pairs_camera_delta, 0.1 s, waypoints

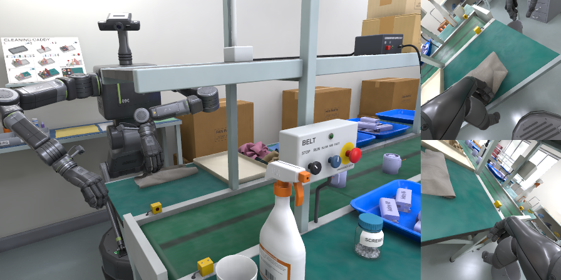R -378 210 967, 20 96 22, 94 -12 -33, 30, tips 15 24 124, 21 69 126, 4 69 125, -12 70 122, -28 72 109. L -265 121 1249, -5 90 44, -49 -41 77, 35, tips 15 -22 124, 21 -71 125, 4 -72 125, -13 -72 121, -27 -74 109. Base. Camera 461, -5 -96 -27

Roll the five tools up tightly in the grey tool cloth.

R: position x=+0 y=+0 z=+0 rotation rx=+0.1 ry=+0.1 rz=+0.2 thumb thumb_x=+0 thumb_y=+1 thumb_z=+0 index index_x=+0 index_y=+0 index_z=+0 middle middle_x=+0 middle_y=+0 middle_z=+0 ring ring_x=+0 ring_y=-1 ring_z=+0 little little_x=+0 little_y=+0 little_z=+0 | L: position x=-1 y=-7 z=+0 rotation rx=-0.8 ry=+0.1 rz=-0.4 grip=+30 thumb thumb_x=+0 thumb_y=+16 thumb_z=+0 index index_x=+0 index_y=-19 index_z=+0 middle middle_x=+0 middle_y=-16 middle_z=+0 ring ring_x=+0 ring_y=-15 ring_z=+1 little little_x=+0 little_y=-15 little_z=+0 | base forward=+0 left=+0 turn_left=+0.0
